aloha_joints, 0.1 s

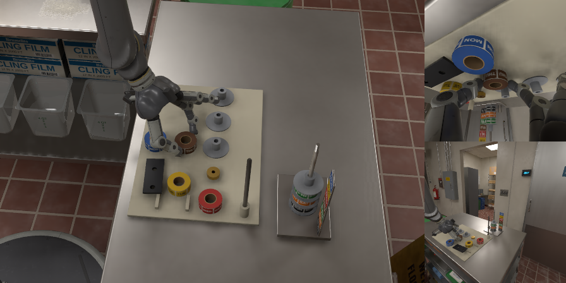R joints -22 59 -12 122 62 -28 -66, 540 -48 38, 35 -41 -84, 81 59 5, 51, tips 0 -38 176, 30 125 157, 0 36 179, -30 125 157. Torso joints 987. Base. Camera 233 -884 1137, 26 57 -78, 91 -41 1
[-0.386, 1.032, -0.212, 2.130, 1.075, -0.486, -1.144, 0.33, 0.000, -0.038, 0.176, 0.030, 0.125, 0.157, 0.000, 0.036, 0.179, -0.030, 0.125, 0.157, 0.987, 0.000, 0.000, 0.000]

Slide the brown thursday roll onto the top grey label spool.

[-0.386, 0.997, -0.214, 2.151, 1.091, -0.479, -1.173, 0.23, 0.000, -0.033, 0.175, 0.030, 0.120, 0.161, 0.000, 0.027, 0.176, -0.030, 0.120, 0.161, 0.987, 0.000, 0.000, 0.000]
